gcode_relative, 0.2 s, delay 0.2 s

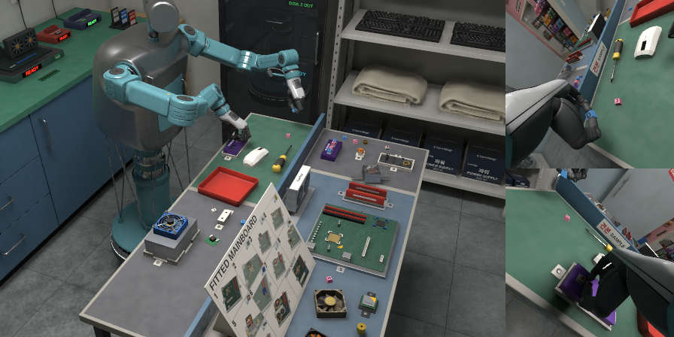R 453 -15 863, 0 0 -100, 100 0 0, 5, tips 16 32 106, 19 59 107, 7 45 63. L 614 203 926, 0 0 -100, -77 64 0, 5, tips 17 -32 107, 18 -59 108, 6 -45 63. Base. Camera 1198 -1621 1987, -32 75 -58, 92 40 1

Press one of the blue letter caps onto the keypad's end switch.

T1 G91 G1 X0.1 Y-1.6 Z11.4 A0.0 B0.0 C0.0 S13.9
T1 M100 (thumb) 1.0 -0.9 0.0
T1 M100 (middle) 0.0 0.4 3.7
T2 G91 G1 X-8.3 Y-9.5 Z-0.6 A-0.2 B0.4 C1.0 S0.0
